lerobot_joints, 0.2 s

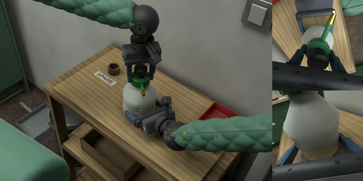R joints 122 25 -137 129 -39 -30 -34, 632 110 45, 36 88 -31, 93 -38 0, 107. L joints 130 41 -115 118 117 -79 117, 641 131 172, 0 0 -100, -76 65 0, 61. Torso joints 446. Camera 18 -301 847, 58 42 -70, 61 -79 3
{"right_j1.pos": 122.4, "right_j2.pos": 25.5, "right_j3.pos": -136.6, "right_j4.pos": 129.2, "right_j5.pos": -38.8, "right_j6.pos": -29.5, "right_j7.pos": -34.1, "right_grip.pos": 97, "left_j1.pos": 129.9, "left_j2.pos": 41.2, "left_j3.pos": -115.5, "left_j4.pos": 117.7, "left_j5.pos": 116.8, "left_j6.pos": -79.5, "left_j7.pos": 117.0, "left_grip.pos": 55, "t1.pos": 446.3}

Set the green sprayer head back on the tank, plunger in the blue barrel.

{"right_j1.pos": 122.3, "right_j2.pos": 25.5, "right_j3.pos": -136.5, "right_j4.pos": 129.1, "right_j5.pos": -39.0, "right_j6.pos": -29.4, "right_j7.pos": -34.0, "right_grip.pos": 89, "left_j1.pos": 126.6, "left_j2.pos": 42.2, "left_j3.pos": -111.7, "left_j4.pos": 117.9, "left_j5.pos": 115.0, "left_j6.pos": -81.7, "left_j7.pos": 91.9, "left_grip.pos": 46, "t1.pos": 446.9}
